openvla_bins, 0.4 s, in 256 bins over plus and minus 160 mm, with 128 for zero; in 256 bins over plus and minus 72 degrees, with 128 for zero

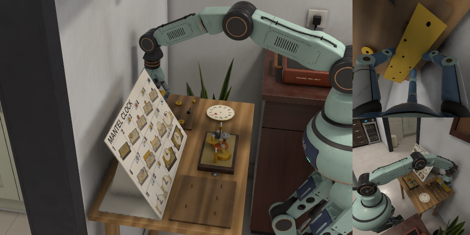R -92 -67 1871, -2 84 55, -97 -14 19, 57, tips 0 -45 147, 26 20 145, -25 20 145. Base. Camera 1816, 0 -83 -55

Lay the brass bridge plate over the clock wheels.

128 120 123 128 128 128 75 128 128 128 128 128 128 128 128 128 128 128 128
